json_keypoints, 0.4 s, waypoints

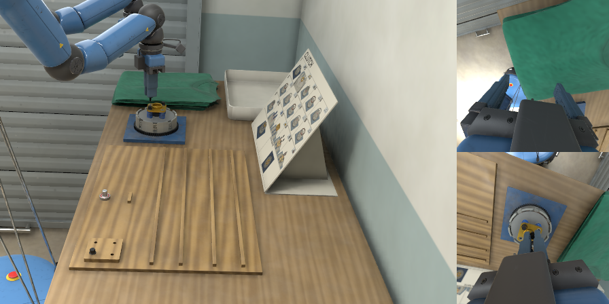R 521 48 127, 0 -1 -100, -11 99 0, 9. L 553 352 137, 0 0 -100, 72 -70 0, 94. Base. Camera 43 -1519 777, 38 80 -46, 91 -40 7
{"right": {"points": [521.1, 48.1, 246.6, 522.3, 33.2, 126.7, 519.0, 61.9, 126.5]}, "left": {"points": [553.8, 351.9, 256.7, 594.4, 312.6, 136.5, 512.6, 391.9, 136.9]}, "base": [0.0, 0.0, 0.000]}

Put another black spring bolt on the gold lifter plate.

{"right": {"points": [527.0, 61.0, 233.1, 528.6, 51.4, 113.0, 525.5, 71.2, 113.1]}, "left": {"points": [553.6, 351.7, 256.9, 594.3, 312.4, 136.7, 512.4, 391.7, 137.1]}, "base": [0.0, -0.1, 0.000]}
